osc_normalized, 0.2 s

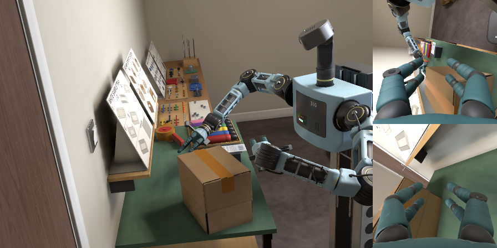R 547 -296 962, 82 51 -24, 21 -67 -71, 44, tips 18 -30 131, 19 30 131, -19 30 131, -19 -30 131. L 398 114 1082, -34 -85 -39, -3 43 -90, 43, tips 19 30 131, 19 -30 131, -19 -30 131, -19 30 131. Base. Camera 1029 1328 1756, -27 -89 -37, -94 33 -11

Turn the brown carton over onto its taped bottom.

[0.004, 0.201, -0.035, 0.054, -0.387, 0.323, 0.22, 0.000, 0.000, 0.000, 0.000, 0.000, 0.000, 0.000, 0.000, 0.000, 0.000, 0.000, 0.000, 0.156, 0.049, -0.223, -0.238, 0.253, 0.278, 0.22, 0.000, 0.000, 0.000, 0.000, 0.000, 0.000, 0.000, 0.000, 0.000, 0.000, 0.000, 0.000, 0.000, 0.000, 0.000]
